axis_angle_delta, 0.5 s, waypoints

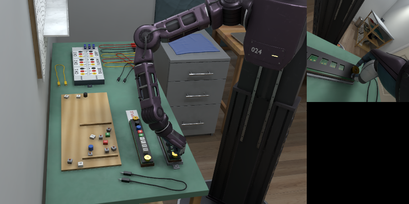R 325 -182 43, 0 0 -100, -44 90 0, 10, tips 12 23 104, 13 54 106, 5 37 59, -8 34 53, -18 33 48. Base. Camera 1223 225 896, -73 -42 -54, -54 84 7

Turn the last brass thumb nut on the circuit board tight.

position: 0.1 0.0 0.0; rotation: 0.01 0.00 -1.00 66.2; gripper: 0.0; thumb: 0.3 1.3 -0.4; index: 0.2 -1.6 -0.5; middle: 0.0 0.0 -0.4; ring: -0.1 0.0 -0.3; little: 0.0 0.1 -0.3
base: 0.0 0.0 0.0
